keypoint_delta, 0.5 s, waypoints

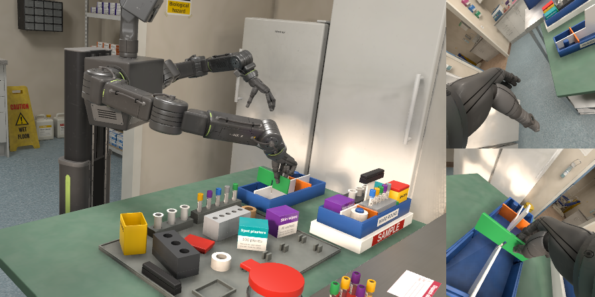R 220 470 1391, 1 99 12, 73 -8 68, 0, tips 13 34 105, 21 45 106, 5 46 105, -9 36 47, -18 35 42. L 176 323 1851, 0 100 0, -95 0 31, 81, tips 13 10 103, 18 -89 104, 3 -90 105, -11 -90 102, -24 -88 86. Base. Camera 552, 2 27 96, 100 -9 0

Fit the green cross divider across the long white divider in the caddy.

R501504496495500505496500505t506537477i493478488m499483489r500500500l500500500 L500500500 B500500500
